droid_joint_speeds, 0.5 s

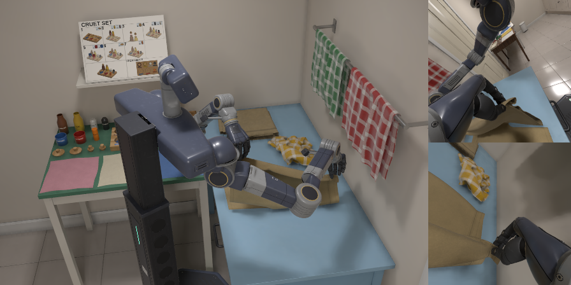R joints 44 72 -80 70 70 -54 -16, 643 -230 922, 11 -14 -98, 80 60 0, 1, tips 17 32 125, 21 48 125, 5 49 126, -12 47 122, -28 49 109. L joints 22 55 -54 120 87 -89 -17, 276 -41 1058, -5 -20 -98, 21 96 -21, 0, tips 13 -36 125, 20 -50 125, 8 -50 126, -12 -46 121, -28 -49 109. Torso joints 584. Base. Camera -565 -1181 2117, 45 69 -57, 82 -57 -4

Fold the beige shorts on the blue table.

[0.00, 0.00, 0.00, 0.00, 0.00, 0.00, 0.00, 1.00, 0.000, 0.000, 0.000, 0.000, 0.000, 0.000, 0.000, 0.000, 0.000, 0.000, 0.000, 0.000, 0.000, 0.000, 0.000, 0.00, 0.00, 0.00, 0.00, 0.00, 0.00, 0.00, 1.00, 0.000, 0.000, 0.000, 0.000, 0.000, 0.000, 0.000, 0.000, 0.000, 0.000, 0.000, 0.000, 0.000, 0.000, 0.000, 0.000, 0.000, 0.000, 0.000]
